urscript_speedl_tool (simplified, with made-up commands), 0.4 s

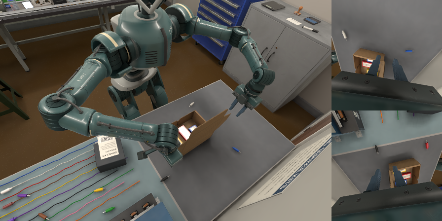R 63 636 265, 11 99 14, -59 -5 81, 34. L 389 634 502, -16 98 -8, 59 3 -81, 34. Base. Camera 813, 7 79 60, 100 -9 0

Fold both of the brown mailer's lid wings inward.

right: speedl(in_tool([-0.103, -0.001, 0.017, 0.01, 0.00, 0.08]), a=5)
right: rq_move(209)
left: speedl(in_tool([-0.115, 0.010, 0.019, 0.00, 0.00, 0.00]), a=5)
left: rq_move(205)
set_base([0.000, 0.000, 0.000])
